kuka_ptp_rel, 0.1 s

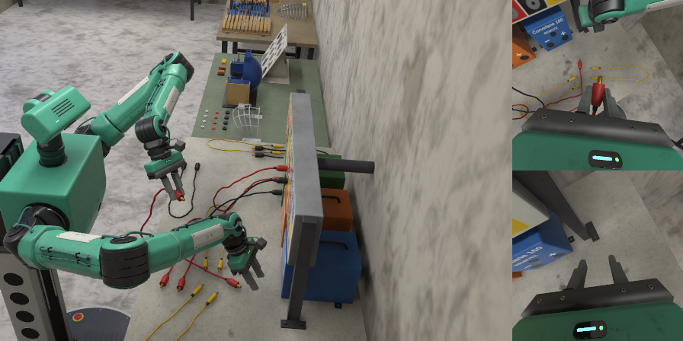R joints 119 31 -125 101 80 -63 88, 684 -186 174, 48 -12 -87, -28 -96 -2, 43. L joints 130 24 -92 121 102 -68 61, 426 -39 360, 40 -32 -86, -64 -77 -1, 22. Torso joints 623. Base. Camera 645 -1200 1287, 1 82 -58, 100 4 7

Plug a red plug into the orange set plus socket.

L: GRIP(0.0)
